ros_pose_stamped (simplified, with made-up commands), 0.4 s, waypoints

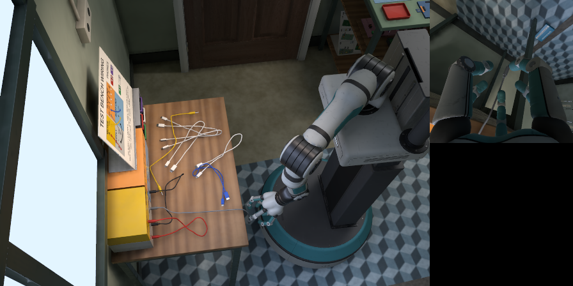R 393 178 678, 55 1 -84, 26 95 18, 59, tips 0 -37 147, 35 -12 147, 22 30 147, -22 31 147, -35 -12 147. Base. Camera 628 781 2360, -5 -49 -87, -99 11 0
pose: {position: {x: 0.3930, y: 0.1783, z: 0.6784}, orientation: {x: 0.153, y: 0.946, z: 0.050, w: 0.283}}
gripper: {position: 0.0588}
thumb: {thumb_x: 0.0000, thumb_y: -0.0373, thumb_z: 0.1468}
index: {index_x: 0.0353, index_y: -0.0117, index_z: 0.1466}
middle: {middle_x: 0.0219, middle_y: 0.0301, middle_z: 0.1466}
ring: {ring_x: -0.0220, ring_y: 0.0306, ring_z: 0.1471}
little: {little_x: -0.0354, little_y: -0.0117, little_z: 0.1468}
base: {forward: 0.0000, left: 0.0000, turn_left: 0.000}

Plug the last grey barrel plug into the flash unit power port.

pose: {position: {x: 0.3931, y: 0.1772, z: 0.6687}, orientation: {x: 0.143, y: 0.947, z: 0.048, w: 0.284}}
gripper: {position: 0.0589}
thumb: {thumb_x: 0.0000, thumb_y: -0.0374, thumb_z: 0.1467}
index: {index_x: 0.0354, index_y: -0.0119, index_z: 0.1465}
middle: {middle_x: 0.0213, middle_y: 0.0294, middle_z: 0.1466}
ring: {ring_x: -0.0220, ring_y: 0.0308, ring_z: 0.1471}
little: {little_x: -0.0347, little_y: -0.0116, little_z: 0.1467}
base: {forward: 0.0002, left: 0.0000, turn_left: 0.000}
